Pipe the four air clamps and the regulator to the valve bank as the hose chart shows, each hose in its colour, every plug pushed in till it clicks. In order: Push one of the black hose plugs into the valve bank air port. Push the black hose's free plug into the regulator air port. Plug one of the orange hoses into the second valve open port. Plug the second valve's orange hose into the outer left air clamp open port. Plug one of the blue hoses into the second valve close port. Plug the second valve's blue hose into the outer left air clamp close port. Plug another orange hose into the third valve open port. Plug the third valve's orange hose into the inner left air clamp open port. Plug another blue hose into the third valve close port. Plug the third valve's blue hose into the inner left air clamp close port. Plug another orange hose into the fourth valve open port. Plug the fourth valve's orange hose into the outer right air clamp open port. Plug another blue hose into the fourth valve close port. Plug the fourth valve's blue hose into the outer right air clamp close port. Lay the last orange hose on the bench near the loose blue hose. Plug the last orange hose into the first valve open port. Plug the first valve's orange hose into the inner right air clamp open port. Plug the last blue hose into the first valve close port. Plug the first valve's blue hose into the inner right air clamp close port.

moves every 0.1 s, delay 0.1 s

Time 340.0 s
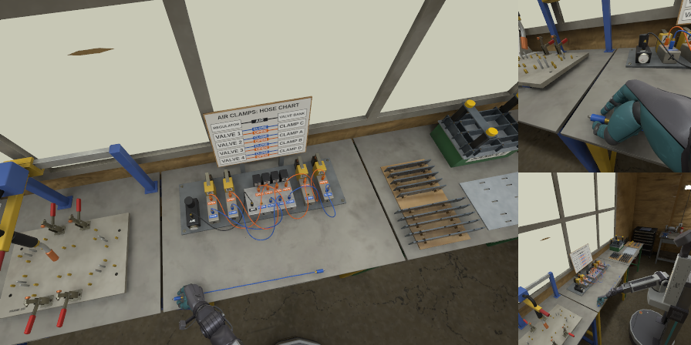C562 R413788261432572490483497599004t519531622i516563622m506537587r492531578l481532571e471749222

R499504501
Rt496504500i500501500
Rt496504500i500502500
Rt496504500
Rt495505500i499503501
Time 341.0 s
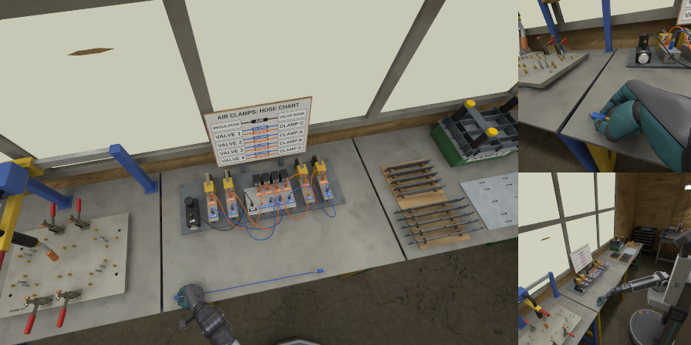C562 R413788262432572491484497599000t518538621i516561622m506535583r492530575l483531567e471749222

Rm501498496r500499496l502499496
Rm500499496r500499496l501499496
Rm500499496r500499496l501499496
Rm500499496r500499496
Rt499511496m500499496r500499496l500500497
R499502501t499510497m500499496r500499496
R499501501i501491498m500499496r500500496
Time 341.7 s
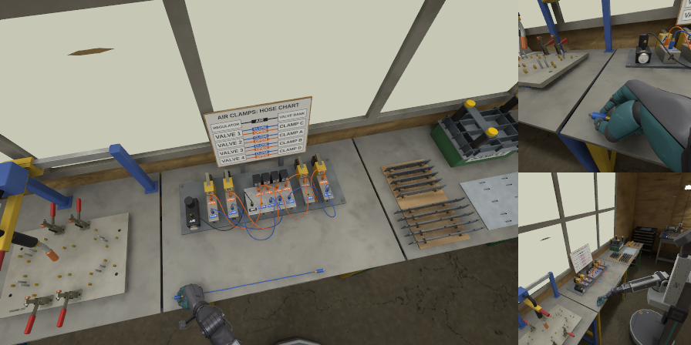C562 R413788262432572491484497599000t519538621i517562622m507532575r492528568l483530559e471749222

R500500501m500500496l500501499
R500498501i501489497r500500497
R500494501
R501489501t499505498i500493498m500500499r500501497l501500499
R503481502501499499500t499501500i499498500r500501498l501500500
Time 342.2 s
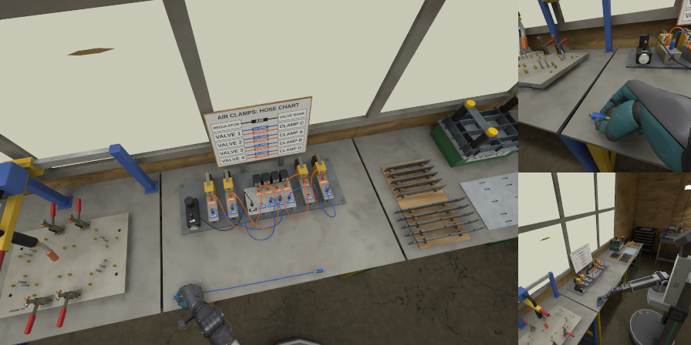C562 R413787262432573491483497599000t518538621i516562622m507532571r492528565l483531557e471747222

R504474503503498497500i500498500m500500501l501500502
R508467506506495495500t500502499m500500502r499501500
R512464509509493493500t501506499i501494499m500501503l500500503
R516462513510492492500t501507499i501494499r499501500
R519463516511491491500t501508498i501493498
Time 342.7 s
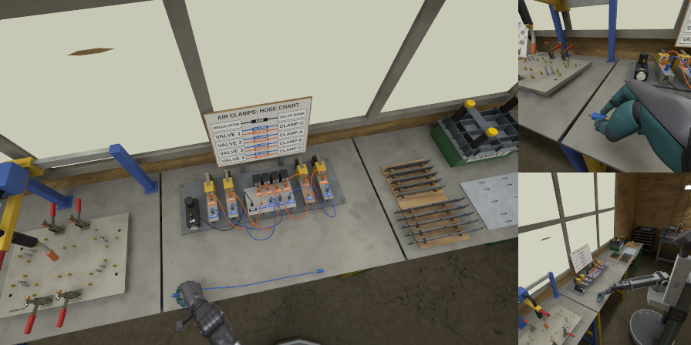C562 R417771264440580493475489596000t518537622i516562622m507533573r492529566l483531558e475732224

R523465520511490490500r500500499
R526466523511490490500t500506498i500494499
R527467524512490491500
R528467524512491491500t500507498i501493499
R529470525512491490500t501508497i501492498m500499499r500500498l501500500
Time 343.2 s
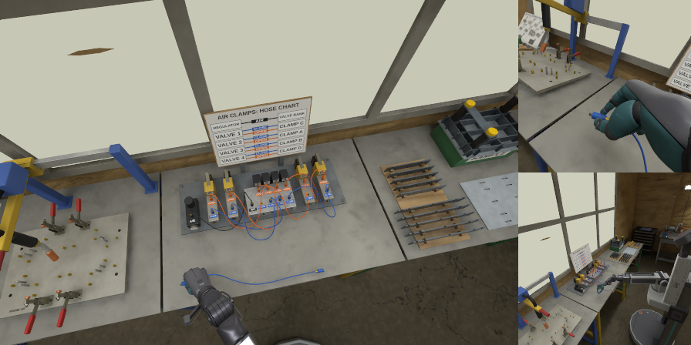C562 R431752275456590502455477586000t518538622i516562622m507533573r492529566l483531559e484715233

R530473527512490490500t501511496i501491498m500499498r500500497
R532480528512490490500t501512495i501489497m500500498l501500499
R536487529512490490500t501513495i502488497m500500498
R538493530512490490500t501514494i502486496
R540498531513490489500m500500499
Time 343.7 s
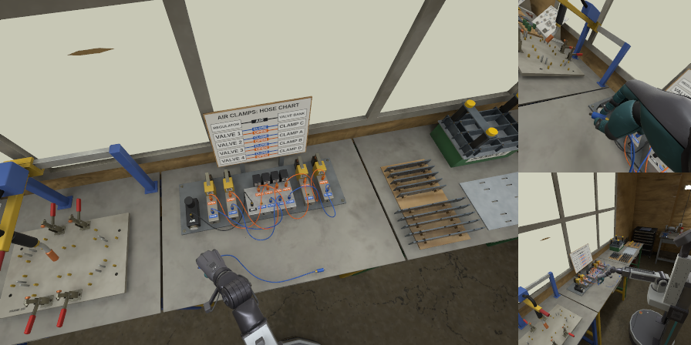C562 R449741289473595516435470570000t519539622i516561622m507533571r492529564l483531557e497706244

R540500531513491489500
R540500531512491489500m500500499
R540500531512490490500
R540500531512490490500
R540501531512490489500
